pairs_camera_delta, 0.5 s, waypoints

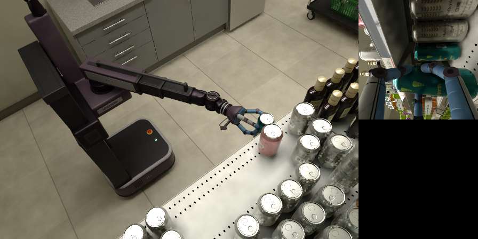R 332 32 1126, 72 47 -51, 50 16 85, 53, tips 0 -24 143, 19 4 142, -52 30 147. Camera 2094, -13 -57 -81

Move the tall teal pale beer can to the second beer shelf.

position x=+37 y=+21 z=-30 rotation rx=-0.6 ry=+1.2 rz=-0.8 grip=-15 thumb thumb_x=+0 thumb_y=+2 thumb_z=-1 index index_x=-11 index_y=+4 index_z=-4 middle middle_x=+20 middle_y=-18 middle_z=-2
